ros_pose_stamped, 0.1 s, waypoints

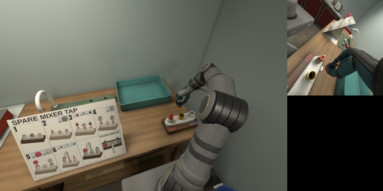R 397 -199 170, 0 0 -100, 22 98 0, 11, tips 13 23 104, 13 54 106, 6 38 53. Base. Camera 19 133 657, 70 -22 -68, -30 -95 0
pose: {position: {x: 0.3974, y: -0.1986, z: 0.1702}, orientation: {x: -0.110, y: -0.994, z: -0.002, w: 0.002}}
gripper: {position: 0.0106}
thumb: {thumb_x: 0.0129, thumb_y: 0.0225, thumb_z: 0.1044}
index: {index_x: 0.0126, index_y: 0.0539, index_z: 0.1056}
middle: {middle_x: 0.0056, middle_y: 0.0376, middle_z: 0.0534}
base: {forward: 0.0000, left: 0.0000, turn_left: 0.000}

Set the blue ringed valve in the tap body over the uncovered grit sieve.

pose: {position: {x: 0.3787, y: -0.2850, z: 0.1306}, orientation: {x: 0.029, y: -1.000, z: 0.000, w: 0.001}}
gripper: {position: 0.0000}
thumb: {thumb_x: 0.0139, thumb_y: 0.0370, thumb_z: 0.1004}
index: {index_x: 0.0151, index_y: 0.0378, index_z: 0.1003}
middle: {middle_x: 0.0055, middle_y: 0.0366, middle_z: 0.0546}
base: {forward: -0.0003, left: -0.0007, turn_left: 0.000}
